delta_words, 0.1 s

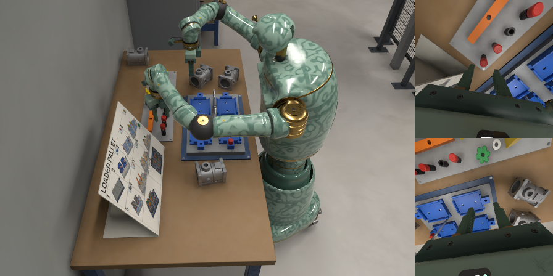R -70 919 1317, 0 100 0, -1 0 100, 42. L -190 996 1094, 0 100 0, 86 -1 52, 42. Base. Camera 1104, 0 72 70, 100 0 0

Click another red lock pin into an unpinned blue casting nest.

R right 0 L left 1 down 7 ccw 1 B500500500
